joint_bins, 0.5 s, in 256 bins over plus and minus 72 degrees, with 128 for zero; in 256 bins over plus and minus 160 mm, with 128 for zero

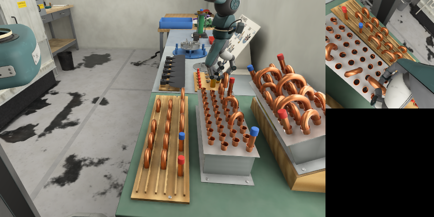R joints 4 64 61 55 -151, 710 -78 166, 50 -33 -80, -67 44 -60, 2, tips 17 34 106, 19 57 108, 7 45 63. Torso joints 847. Base. Camera 194 -584 468, 39 75 -53, 89 -46 -1

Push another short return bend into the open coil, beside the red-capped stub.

133 142 110 132 123 1 128 128 128 128 128 128 128 128 128 128 128 128 128
